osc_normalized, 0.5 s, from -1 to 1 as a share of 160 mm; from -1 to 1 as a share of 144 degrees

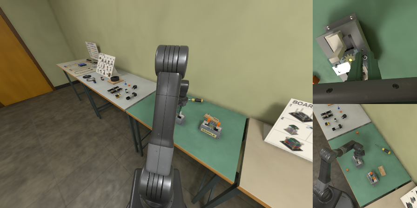R 542 -171 69, 0 0 -100, 57 -82 0, 8. Base. Camera -81 0 618, 79 1 -61, 1 -100 0

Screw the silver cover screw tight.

[0.001, -0.003, -0.001, 0.001, 0.001, -0.215, 1.00, 0.000, 0.000, 0.000]
